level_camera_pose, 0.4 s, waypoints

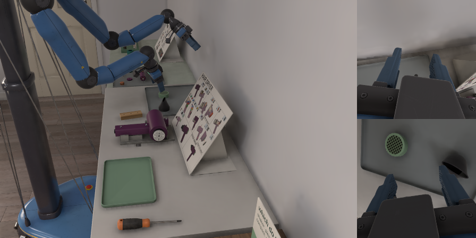R -104 679 1577, 19 90 39, 53 24 -81, 74. L 101 500 1672, 70 65 -29, -21 -20 -96, 50. Base. Camera 802, 0 49 87, 100 -1 0
R474670644519590539553524419074 L525625668570565471479480404050 B500500500

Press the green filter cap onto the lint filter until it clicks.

R473687667533583545581500441074
